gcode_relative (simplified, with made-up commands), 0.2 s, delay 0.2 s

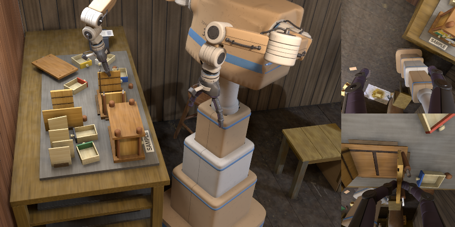R 317 -470 139, -24 10 -96, -47 -88 2, 3, tips 0 -8 145, 0 11 145. L 360 195 322, 0 0 -100, 0 -100 0, 126, tips 0 75 146, 0 -74 147. Base. Camera 1243 956 1205, -54 -58 -61, -75 66 4

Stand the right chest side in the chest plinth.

T1 G91 G1 X0.0 Y0.0 Z-3.8 A0.0 B0.0 C0.0 S0.0
